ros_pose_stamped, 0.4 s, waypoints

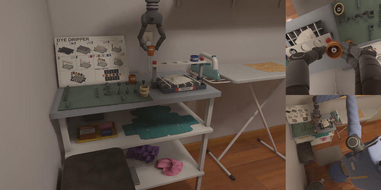R 190 -993 237, 1 -2 -100, 89 -46 1, 36, tips 0 -30 177, 15 29 178, -15 29 178. Base. Camera 619 -34 402, -34 -86 -39, -93 37 0
pose: {position: {x: 0.1901, y: -0.9934, z: 0.2367}, orientation: {x: 0.855, y: 0.518, z: -0.001, w: 0.009}}
gripper: {position: 0.0363}
thumb: {thumb_x: 0.0000, thumb_y: -0.0298, thumb_z: 0.1767}
index: {index_x: 0.0152, index_y: 0.0286, index_z: 0.1783}
middle: {middle_x: -0.0152, middle_y: 0.0295, middle_z: 0.1784}
base: {forward: 0.0000, left: 0.0000, turn_left: 0.000}

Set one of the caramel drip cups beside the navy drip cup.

pose: {position: {x: 0.0552, y: -0.9721, z: 0.2241}, orientation: {x: 0.948, y: 0.318, z: -0.002, w: 0.003}}
gripper: {position: 0.0218}
thumb: {thumb_x: 0.0000, thumb_y: -0.0181, thumb_z: 0.1732}
index: {index_x: 0.0152, index_y: 0.0176, index_z: 0.1754}
middle: {middle_x: -0.0152, middle_y: 0.0197, middle_z: 0.1761}
